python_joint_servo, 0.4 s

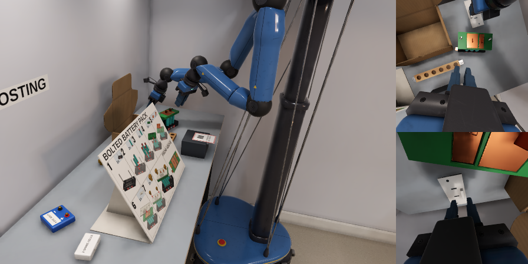R joints -15 14 73 -7 -64 -162, 595 -99 67, 41 0 -91, 0 100 0, 24. L joints -30 -12 123 0 -86 0, 397 36 184, 37 -20 -91, -49 -87 0, 14. Torso joints 804. Base. Camera 119 1269 652, 13 -89 -44, -98 -19 10
right.servo_j([-0.270, 0.243, 1.276, -0.123, -1.110, -2.836])
right.gripper.move(0.024)
left.servo_j([-0.520, -0.210, 2.155, -0.007, -1.506, 0.007])
left.gripper.move(0.014)
torso.move(0.804)
base.move(0.000, 0.000, 0.000)

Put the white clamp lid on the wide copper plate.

right.servo_j([-0.269, 0.277, 1.172, -0.127, -1.040, -2.826])
left.servo_j([-0.519, -0.210, 2.154, -0.007, -1.506, 0.006])
